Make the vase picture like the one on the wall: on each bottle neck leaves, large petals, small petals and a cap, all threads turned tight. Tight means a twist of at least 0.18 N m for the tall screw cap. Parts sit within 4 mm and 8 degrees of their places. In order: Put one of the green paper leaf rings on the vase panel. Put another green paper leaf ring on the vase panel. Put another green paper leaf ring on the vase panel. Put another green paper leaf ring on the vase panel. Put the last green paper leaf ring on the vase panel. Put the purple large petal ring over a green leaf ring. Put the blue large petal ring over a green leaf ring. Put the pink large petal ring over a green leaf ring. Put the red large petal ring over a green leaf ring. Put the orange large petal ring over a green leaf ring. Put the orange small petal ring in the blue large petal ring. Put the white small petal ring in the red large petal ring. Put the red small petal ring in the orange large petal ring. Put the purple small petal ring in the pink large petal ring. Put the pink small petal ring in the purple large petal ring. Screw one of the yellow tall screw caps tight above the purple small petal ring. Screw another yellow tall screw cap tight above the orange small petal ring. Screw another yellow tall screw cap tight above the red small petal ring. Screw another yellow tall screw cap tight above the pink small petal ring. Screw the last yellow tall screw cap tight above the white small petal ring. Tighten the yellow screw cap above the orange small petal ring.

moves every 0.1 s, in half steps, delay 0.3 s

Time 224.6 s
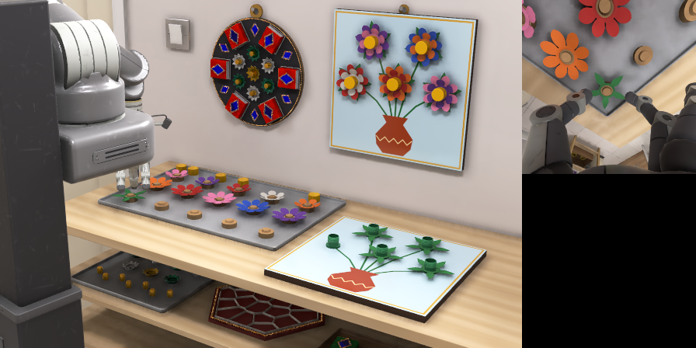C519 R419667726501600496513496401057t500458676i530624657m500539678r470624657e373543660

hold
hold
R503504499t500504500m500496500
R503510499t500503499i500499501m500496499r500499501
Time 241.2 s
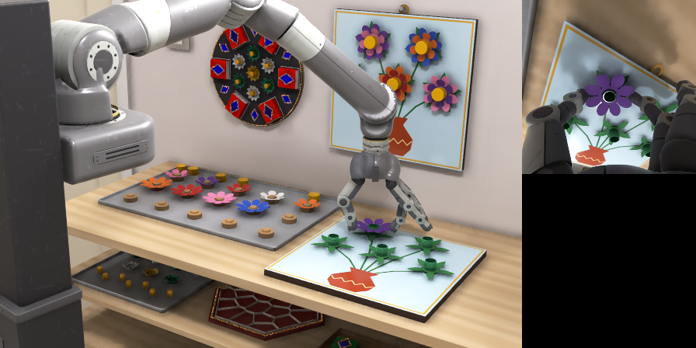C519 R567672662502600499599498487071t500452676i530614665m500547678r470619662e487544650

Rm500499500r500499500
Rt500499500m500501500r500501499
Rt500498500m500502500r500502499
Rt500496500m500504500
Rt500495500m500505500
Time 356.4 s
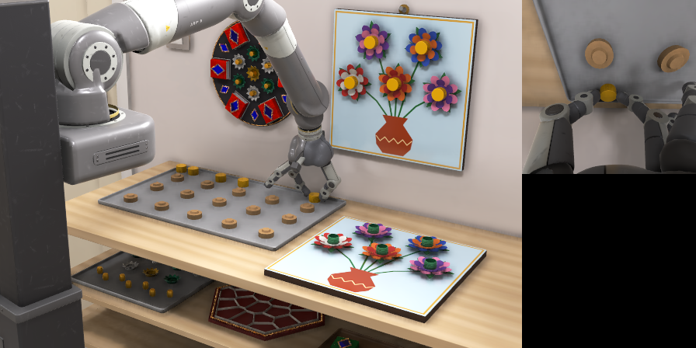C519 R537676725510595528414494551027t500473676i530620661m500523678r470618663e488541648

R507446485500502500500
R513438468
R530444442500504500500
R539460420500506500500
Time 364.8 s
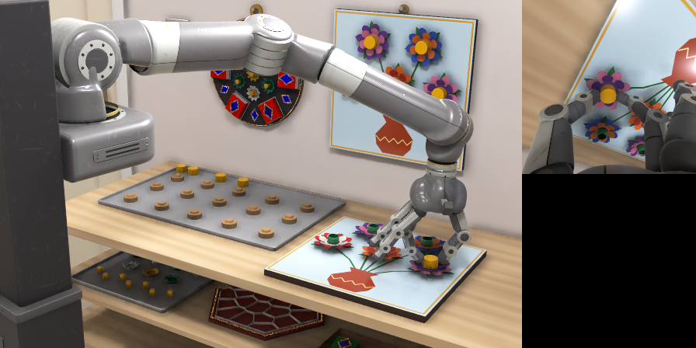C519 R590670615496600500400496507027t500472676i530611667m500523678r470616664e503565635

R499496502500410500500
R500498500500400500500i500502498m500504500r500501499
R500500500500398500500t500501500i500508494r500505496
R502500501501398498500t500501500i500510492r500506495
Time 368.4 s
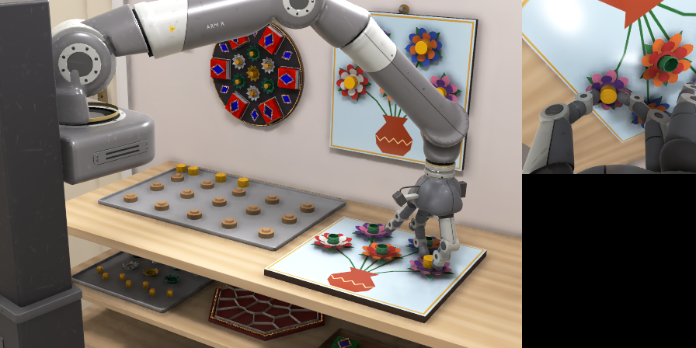C519 R590670615499600503465497594028t500473676i530622659m500524678r470620661e515539601

Rt500524490i500495504m500467483r500496503
Rt500526489i500492506m500464482r500492506
Ri500506495r500506495
hold
hold
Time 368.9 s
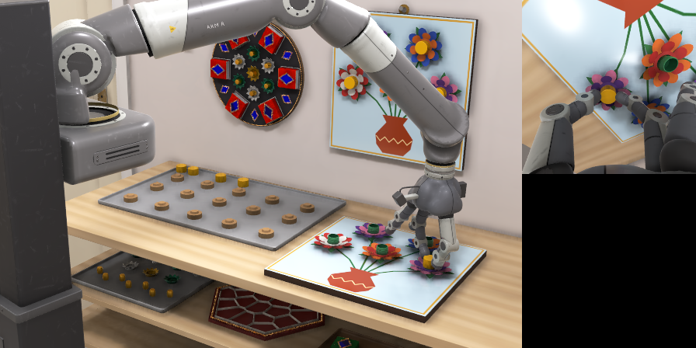C519 R590670615499600503465497594024t500474675i530618663m500521677r470619662e515539601

Ri500505496
Ri500504496r500503497
Ri500502498
hold
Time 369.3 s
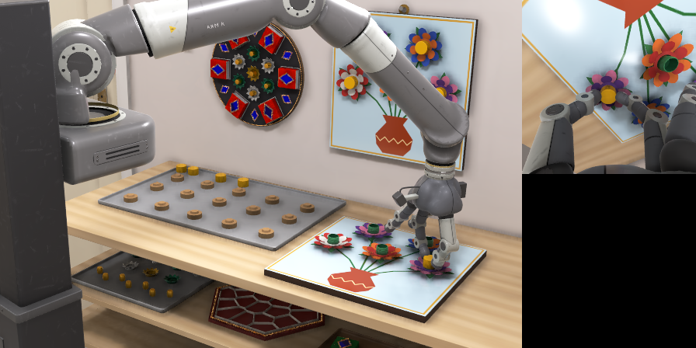C519 R590670615499600503465497594024t500475675i530624658m500521677r470625657e515539601

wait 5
R499496502
hold
hold
R499498502500526500500
R499498502500556500500
R499498502500580500500
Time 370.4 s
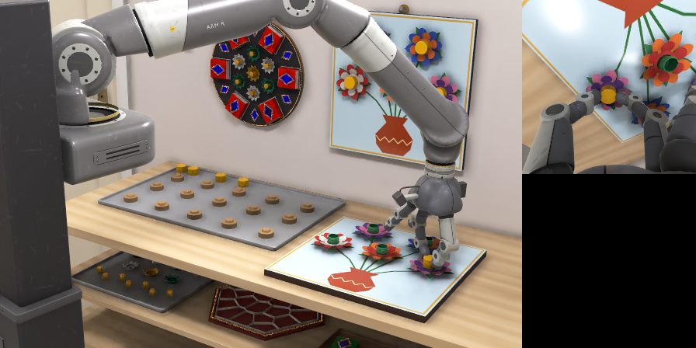C519 R590670615499600503465497594024t500475675i530627655m500521677r470625656e515539601

R500498500500598500500
R500498500500604500500
R500498500500604500500e487504544
R500498500500604500500
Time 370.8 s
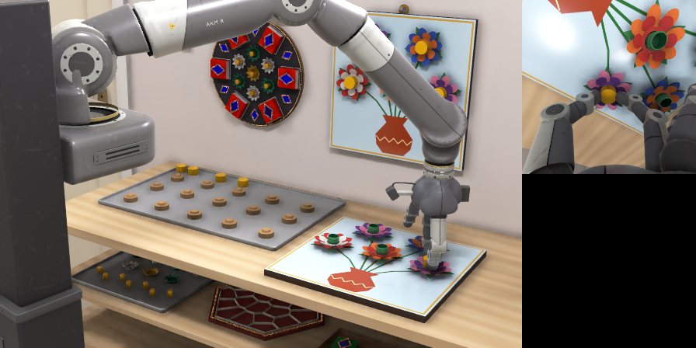C519 R590670615500600503513497599024t500474675i530627655m500521677r470625656e514538604

R500498500500604500500
R500498500500604500500
R500498500500604500500
R498498499500604500500
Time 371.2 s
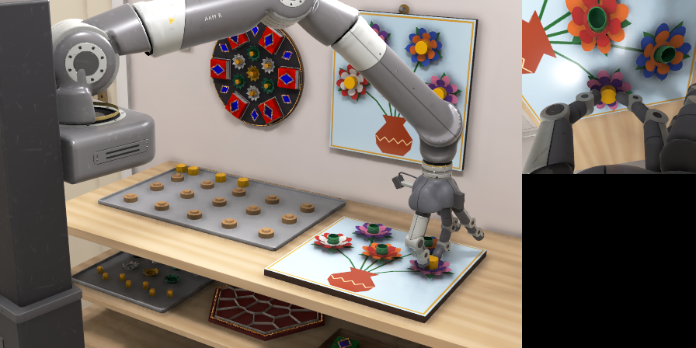C519 R591670615502600502581497558024t500475675i530627655m500521677r470625656e512539613

R498498499500604500500
R498498499500606500500
R498498499500604500500
R498498499499604502500e485532533
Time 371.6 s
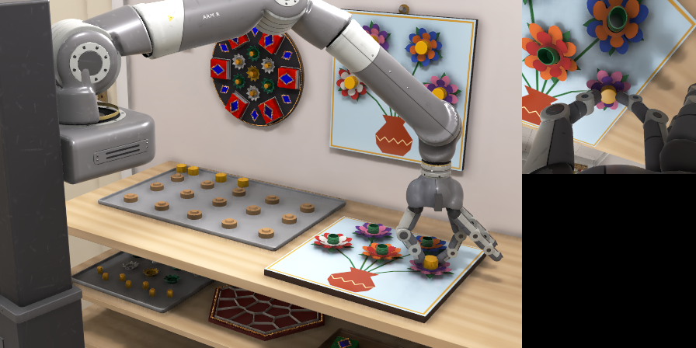C519 R591670615503600500598497481024t500475675i530627655m500522677r470625656e509543621

R498498499499604502500
R498500499500604500500
R498500499500604500500
R497500501500604500500
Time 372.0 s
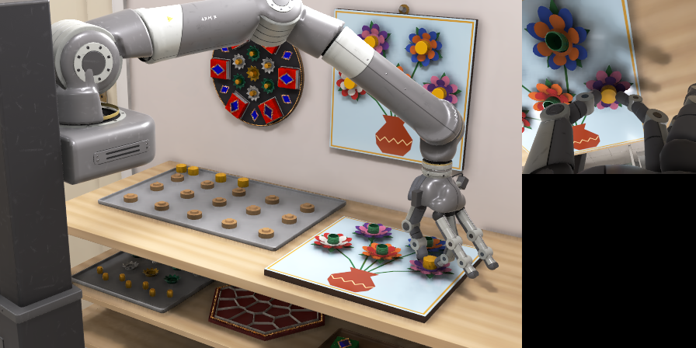C519 R591670615501600498553497415024t500475675i530627655m500522677r470625656e506549628

R497502501500604500500
R497502501500594500500
R497502501500582500500
R497502501500566500500e497524509
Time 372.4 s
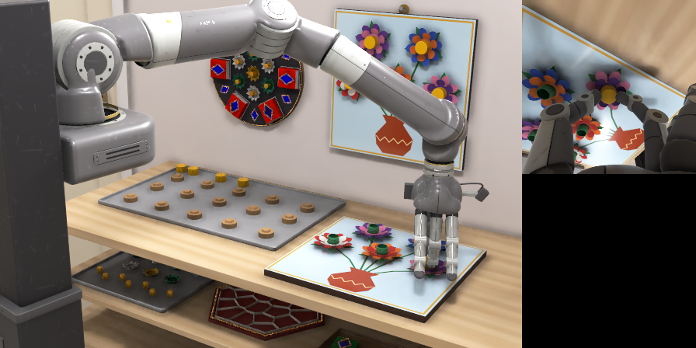C519 R591670614499600497474497403024t500475675i530627655m500522677r470625656e505555632

R497500501500552500500
R497502501500538500500
R497502501502530501500
R497500501502528501500
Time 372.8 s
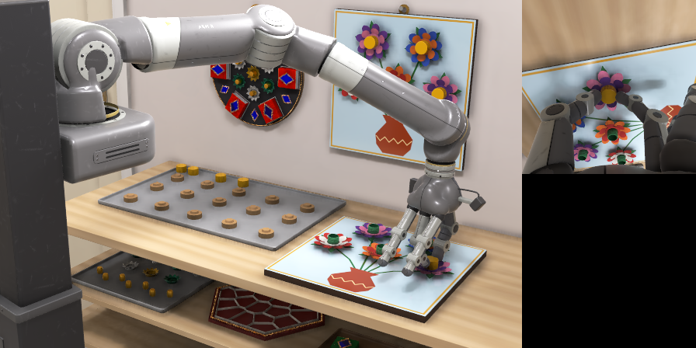C519 R591670614498600498424497434024t500475675i530627655m500522677r470625656e504561634

R497500501500528500500
R497500501500528500500
R497500501500528500500
R497500501500528500500
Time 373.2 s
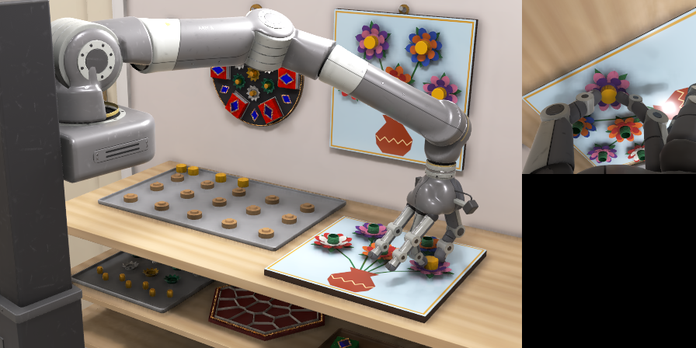C519 R591671614498600499411497455024t500475675i530627655m500522677r470625656e503563634

R497500501500528500500
R497500501500528500500
R497500501502526501500
R497500501502516501500
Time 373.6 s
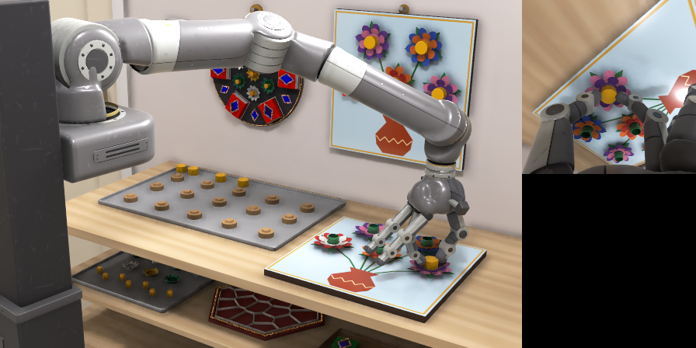C519 R590670615498600499403497477024t500475675i530627655m500522677r470625656e503564635

hold
hold
R497500501500512500500
R497500501500526500500
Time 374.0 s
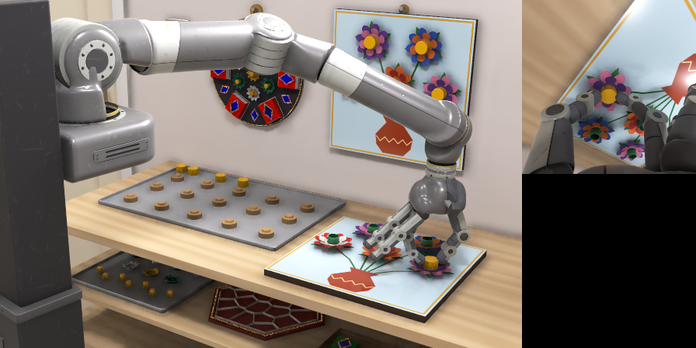C519 R590671615497600500400497492024t500475675i530627655m500522677r470625656e503565635

R497500501499530502500
R497500501499528502500
R497500501500518500500
hold
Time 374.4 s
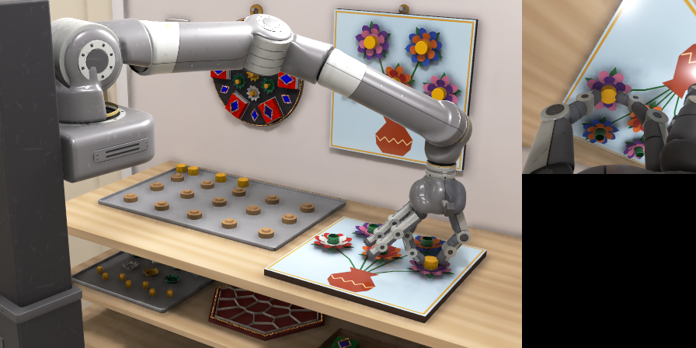C519 R590671615497600500400497505024t500475675i530627655m500522677r470625656e503565635

hold
R497500501500516500500e496508505
R497500501500528500500
R497500501500532500500
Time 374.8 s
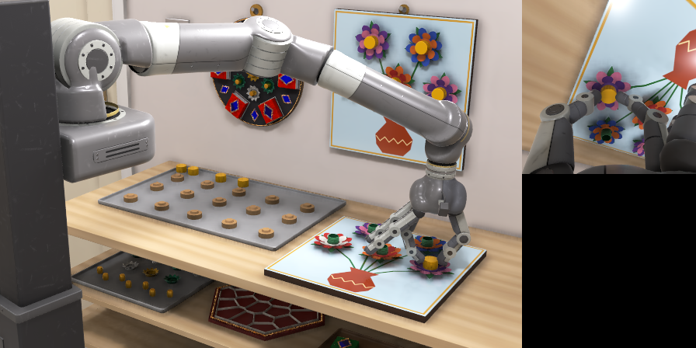C519 R590671615497600500401497515024t500475675i530627655m500522677r470625656e502566635

R498500499502530501500
R497502497500520500500
hold
hold
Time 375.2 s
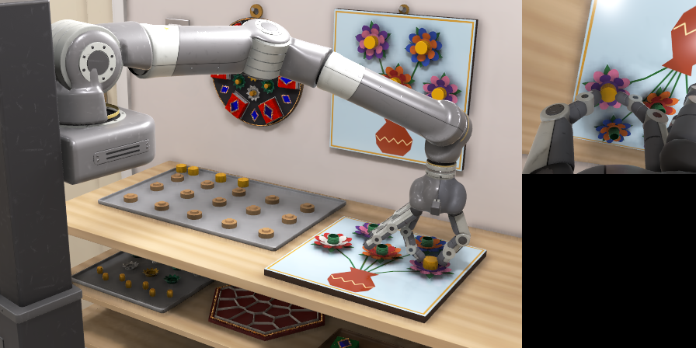C519 R591670615498600501406497534023t500475675i530627655m500521677r470625656e502568636

hold
R496500494t500513496m500481493r500501499
R496496494t500499500m500499500r500501500
R496488494t500499500m500501500
R495478496t500498500m500503500
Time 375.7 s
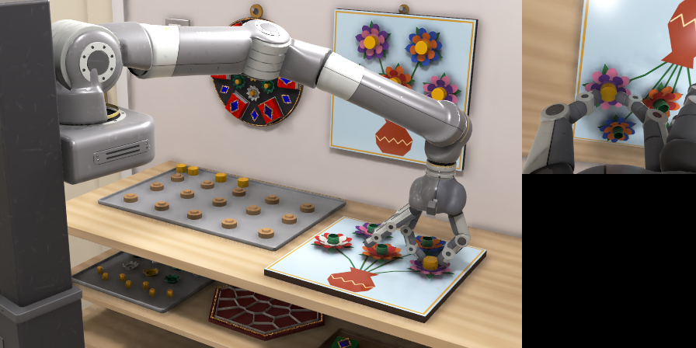C519 R591671616498600501408498539023t500475675i530627655m500521677r470625656e502568636

R492466499t500497500m500504500r500501500
R484458505500496500500t500496500m500507500
R461462516502474501500t500496500i500499501m500506500
R437474525502450501500r500499501e456452549
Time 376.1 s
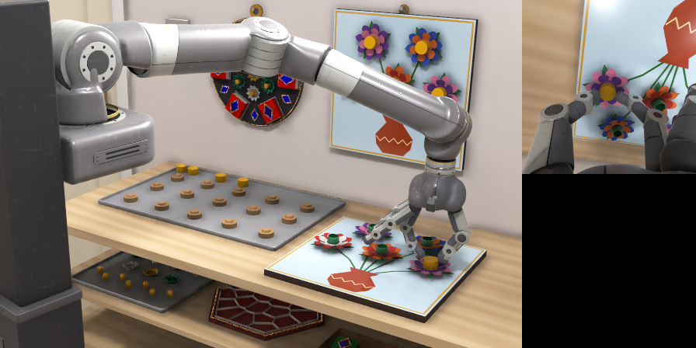C519 R590668615498600501408498540027t500473675i530627655m500522677r470625656e501566637

R424486532503430499500i500499501e447446552
R418496536503414497500i500499501m500501500e447440545
R416500537503406497500e447436537
R413500540503402497500e451434528
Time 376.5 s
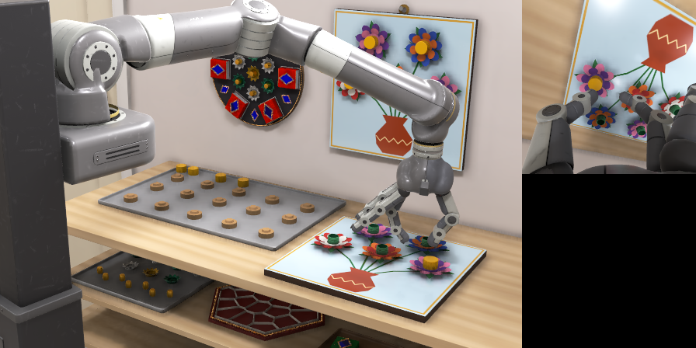C519 R582660618498600502402498521038t500468676i530626656m500529678r470625656e495556645

R411500546504400495500e449428521
R412500549504398495500e449428515
R415500554502396494500e453434509
R417500559502396494500e454438504
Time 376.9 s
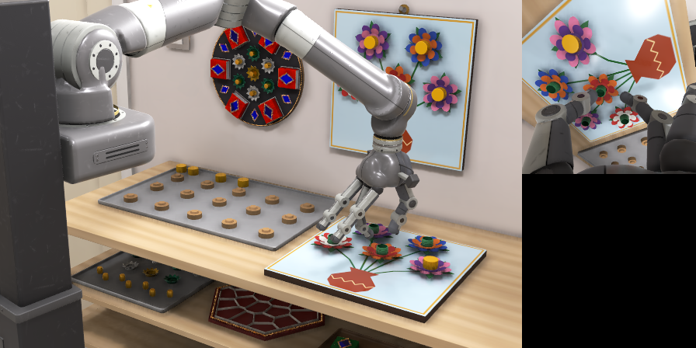C519 R563659627500600504412502452039t500468676i530625657m500530678r470625656e483542653

R420500562503396492500e456440498
R423500565503394492500e460444495
R428498571501396490500e464450494
R432500576501396490500e468456494
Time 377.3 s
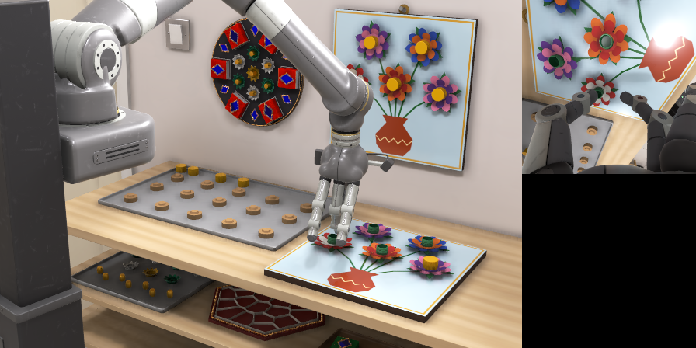C519 R544660639501600507474507404039t500468676i530625657m500530678r470625656e472526656

R436500578501396490500e473464491
R441500582502398488500e475470492
R446498585502398488500
R448498586500398487500
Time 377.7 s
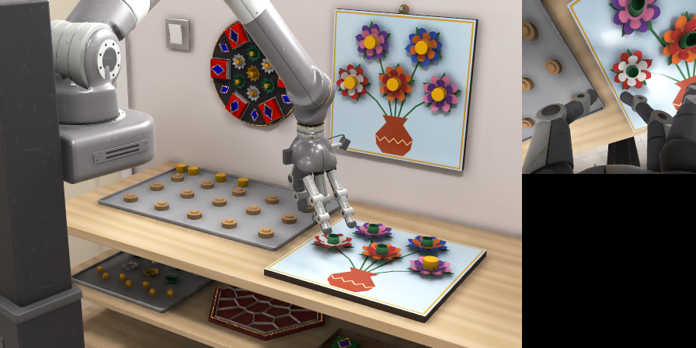C519 R527659655502600509554507416039t500468676i530625657m500530678r470625656e463515654

R451500589501398485500
R456500593501398485500
R461500592501398485500
R463500593499398485500
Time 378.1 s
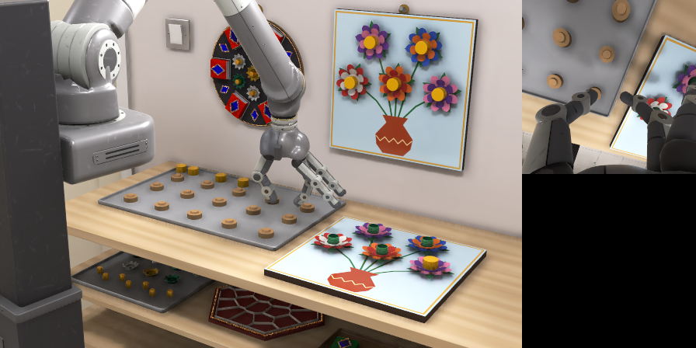C519 R515659674503599512598499481039t500468676i530625657m500530678r470625657e458509653

R466500594499398483500
R468500597500398481500e490516516
R470500595500398481500e492520516
R470500595500398481500e497524516
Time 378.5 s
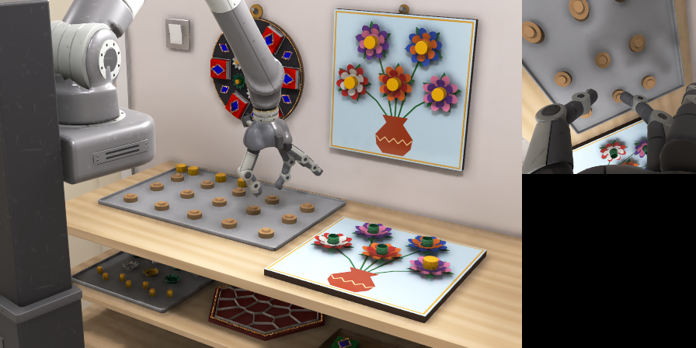C519 R506659695504599515581488558039t500468676i530625657m500530678r470625657e456509654

R474500597498398480500
R476500597499398478500
R474502597499398478500
R477504595497398478500
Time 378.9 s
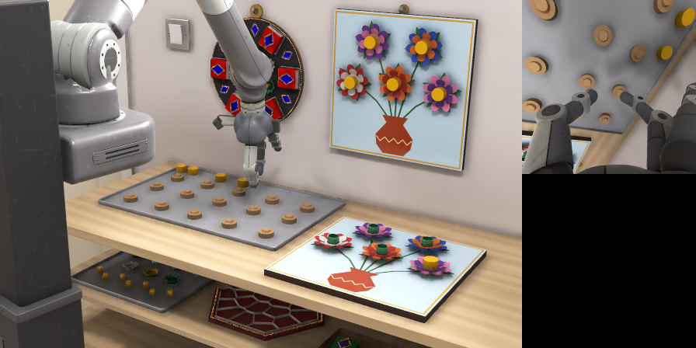C519 R499660716506598518511482598039t500468676i530625657m500530678r470625657e455514658

R478510590498414480500
R482518578501440485500
R486524561501466492500
R490528541501488496500
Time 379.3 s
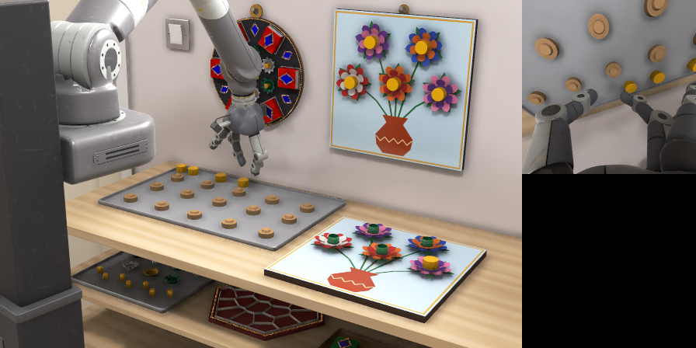C519 R493660738506598520435489575039t500468676i530625657m500530678r470625657e455523662

R494526523503498499500
R499522510
R501512503
R500504500
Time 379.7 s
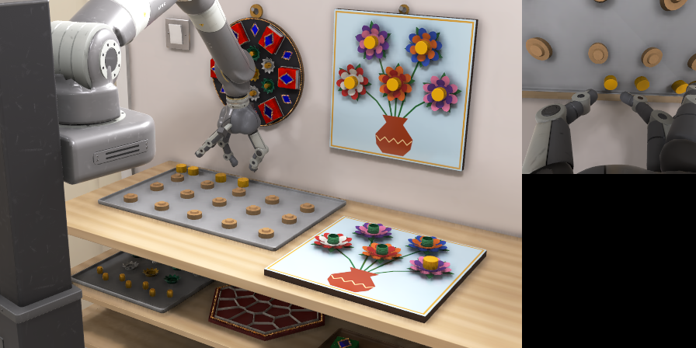C519 R490665753507597521414495551039t500468676i530625657m500530678r470625657e455535667

hold
hold
R501502498
R501510498
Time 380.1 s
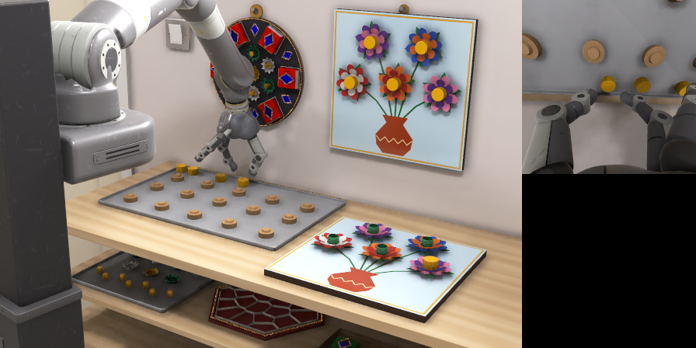C519 R490668754507597522414495551039t500468676i530625657m500530678r470625657e455539668

R500520500
R500526500
R500528500
R500522500
R500516500
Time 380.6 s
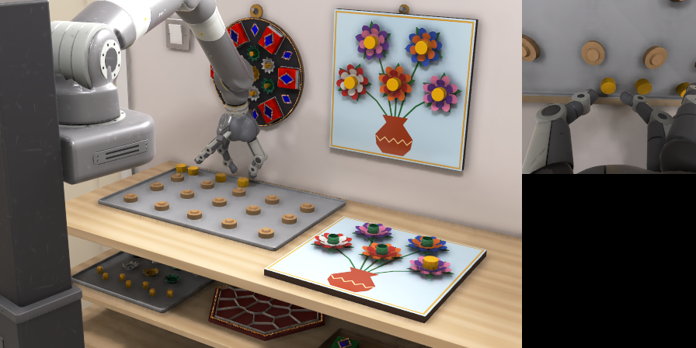C519 R490671754507597522414495552039t500468676i530625657m500530678r470625657e455540668

R500508500
hold
hold
Rt500504500m500497500
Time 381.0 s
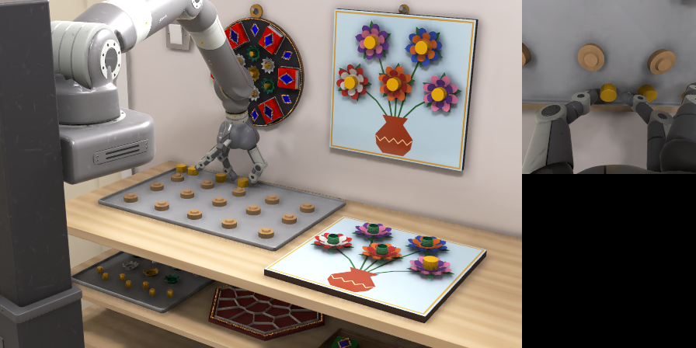C519 R490676754507597522414495552039t500468676i530625657m500530678r470625657e456544669

Rm500496500
Rt500504500
Rt500504500m500496500
Rt500504500m500496500
Rt500504500m500496500
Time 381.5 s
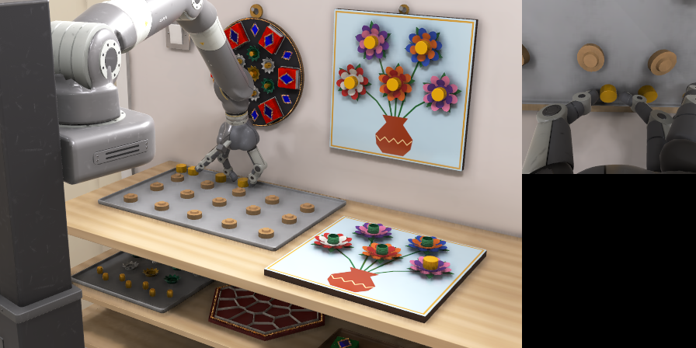C519 R490676754507597522414495552035t500470676i530625657m500528678r470625657e456545669

Rt500501500m500499500
Rt500502499i500497502m500496499r500496504
Ri500495504r500493506
R501494498t500503499i500493506m500495498r500493506
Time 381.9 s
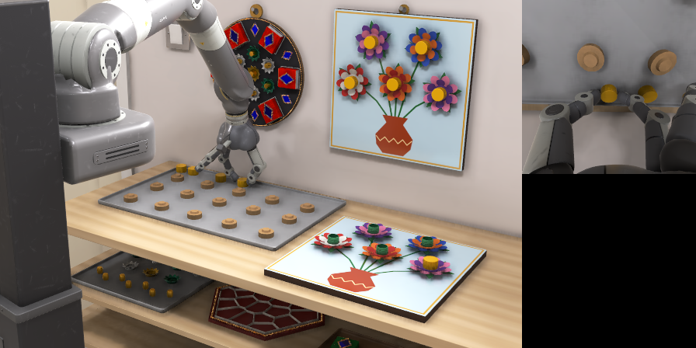C519 R490676754507597522414495552028t500474676i530625657m500525678r470625657e456545669

R501484498i500493506m500495499r500495504
R503470499i500492506r500495504
R503460497i500495503m500496499r500495503
R513446487i500497502r500496503e499454489
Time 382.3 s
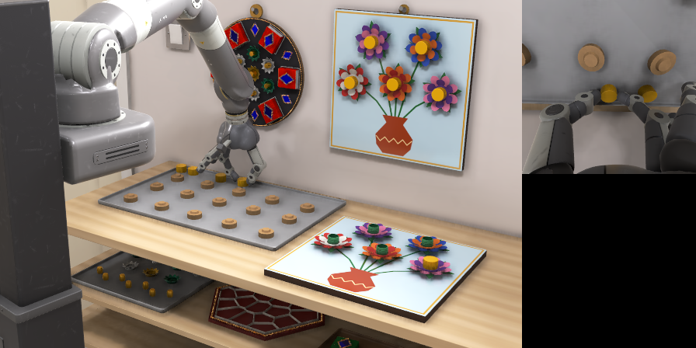C519 R490675754507597522414495552027t500474675i530619662m500524678r470619662e456544669

R523436474i500498502r500497502e506442481
R542444455r500497502e522442472
R558460439
R567478432499502502500i500501499
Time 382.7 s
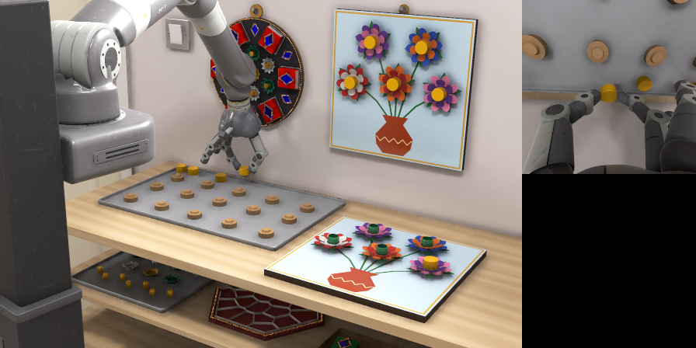C519 R492665752508597522414495552027t500474675i530613666m500524678r470613666e456536667

R568492428
R568500428
R570500429498502499500i500499500
R571500427
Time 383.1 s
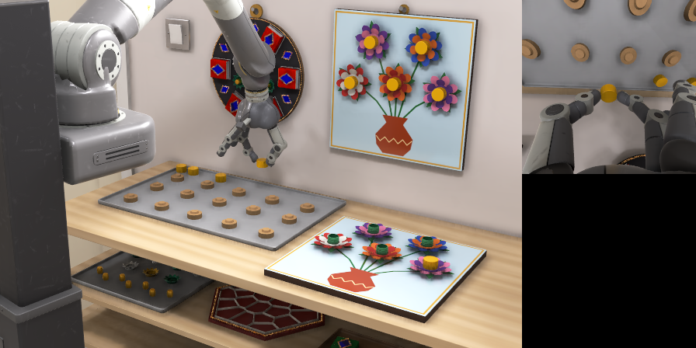C519 R505657738507597522415495552027t500474675i530612667m500524678r470611668e463524660

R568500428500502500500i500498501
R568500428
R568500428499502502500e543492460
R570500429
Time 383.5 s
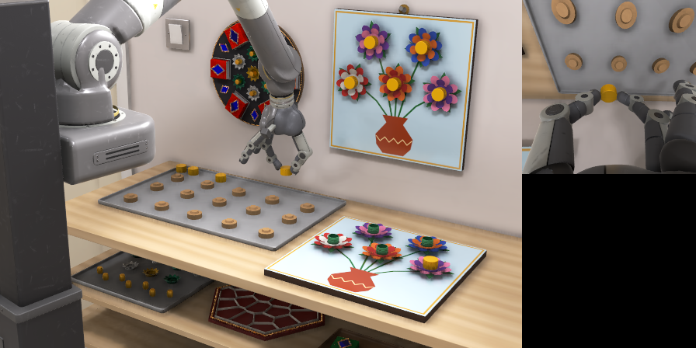C519 R520657722508597522415495553027t500474675i530611667m500524678r470611668e474520651

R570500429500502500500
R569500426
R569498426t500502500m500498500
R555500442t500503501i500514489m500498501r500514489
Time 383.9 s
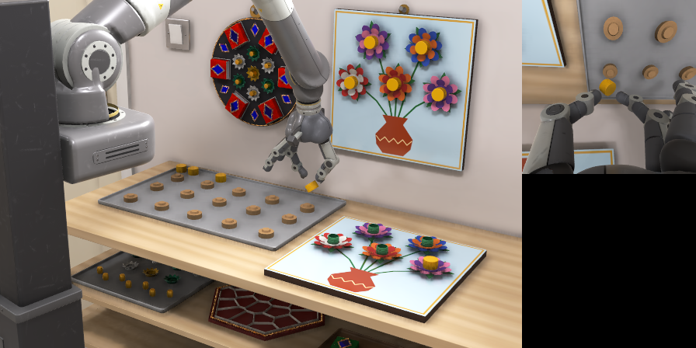C519 R536657706507597522416494554023t500475675i530611667m500521677r470611668e484518641

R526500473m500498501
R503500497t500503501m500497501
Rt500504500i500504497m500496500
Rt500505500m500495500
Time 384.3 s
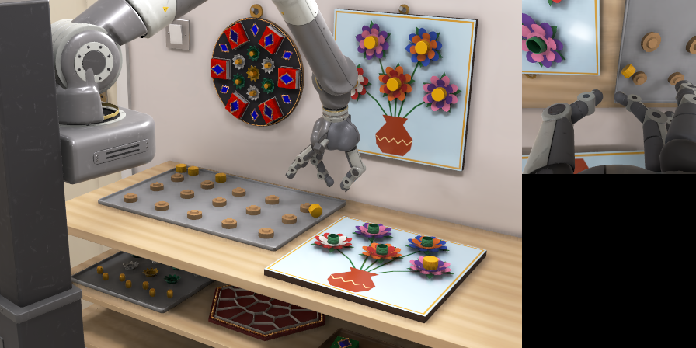C519 R549657692507597522416494554018t500478675i530618663m500519677r470618663e494519630

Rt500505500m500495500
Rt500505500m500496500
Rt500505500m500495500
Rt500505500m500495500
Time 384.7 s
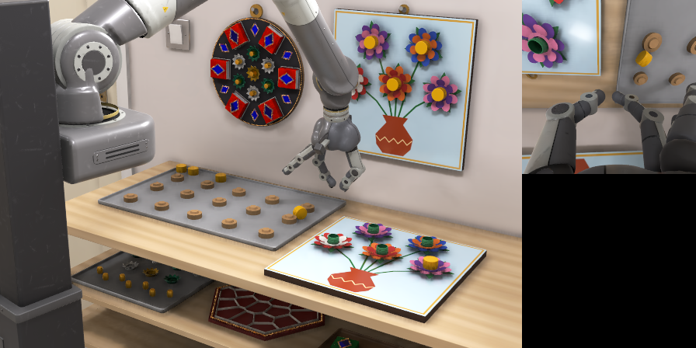C519 R549657692508597522416494554010t500482676i530625657m500515678r470624657e494519630

Rt500499500m500502500
R494500494501510504500t500489500m500512500
R485500487499526510500t500481500m500520500
R479498476497544516500m500516500
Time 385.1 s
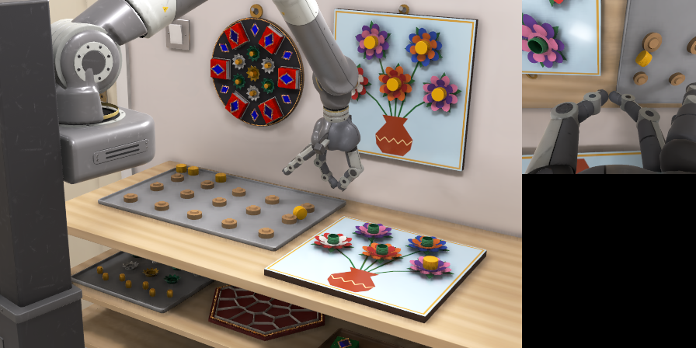C519 R549657692508597522416494554000t500487676i530625657m500510678r470624657e494519630

R469500466497558520500
R455500453495564521500
R443500439493566521500
R433498435493566521500
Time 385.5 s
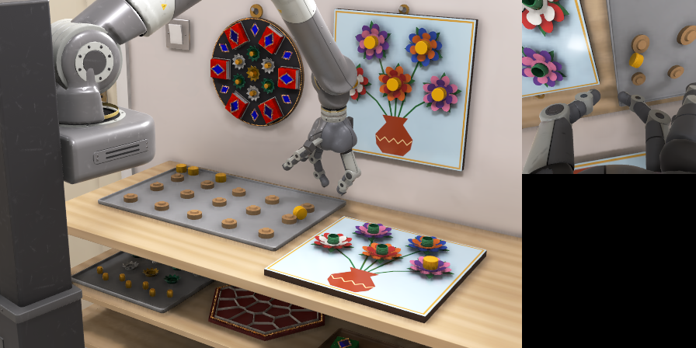C519 R545657688504598519434488574033t500471676i530625657m500527678r470624657e492517631

R430500437491566520500
R435502461489566520500e460478525
R439504492487566519500
R465506535486566516500
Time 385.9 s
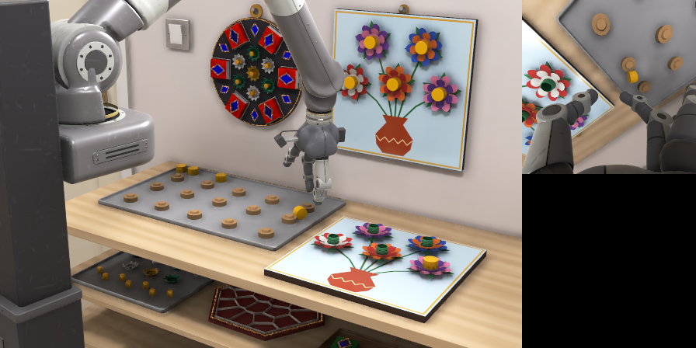C519 R532657675497599515482485597038t500468676i530625657m500529678r470624657e487510631

R502512570486564516500
R525518584484564516500
R529522577484564516500
R522524560483562513500
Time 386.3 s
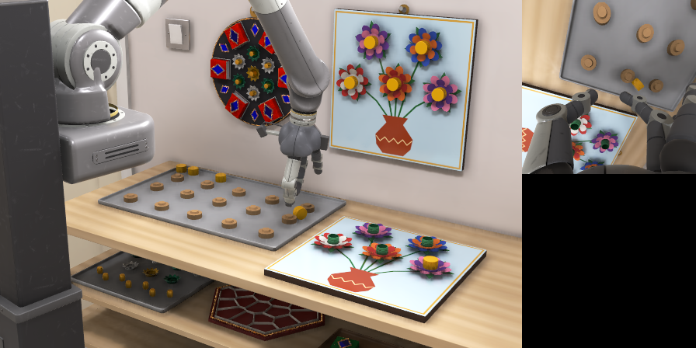C519 R522658677490599509535495594038t500468676i530625657m500529678r470624657e479508639

R518526542484562511500
R511524525487554508500
R504520512490538505500
R501512504495522503500
